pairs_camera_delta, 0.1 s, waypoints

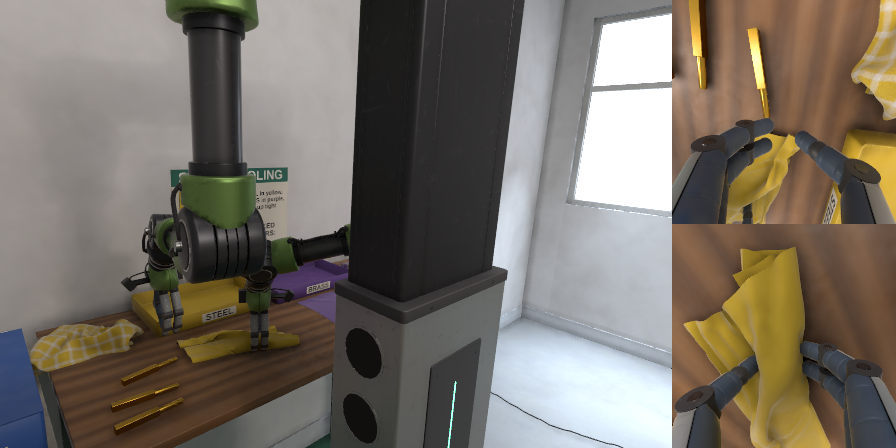R -190 283 975, -4 98 21, 24 21 -95, 40, tips 0 -32 146, 12 24 147, -12 25 148. L -385 230 907, 2 99 14, -67 -9 74, 22, tips 0 20 145, 12 -19 146, -12 -19 147. Base. Camera 1344, 4 -98 -21

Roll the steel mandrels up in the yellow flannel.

R: position x=+0 y=+0 z=+0 rotation rx=+0.1 ry=-0.2 rz=+0.1 grip=-15 thumb thumb_x=+0 thumb_y=+3 thumb_z=-1 index index_x=+0 index_y=-7 index_z=-1 middle middle_x=+0 middle_y=-2 middle_z=-1 | L: position x=+0 y=+0 z=+0 rotation rx=-0.9 ry=+0.0 rz=-0.3 grip=+1 thumb thumb_x=+0 thumb_y=+0 thumb_z=+1 index index_x=+0 index_y=+0 index_z=+0 middle middle_x=+0 middle_y=-1 middle_z=+0 | base forward=-1 left=+0 turn_left=+0.0
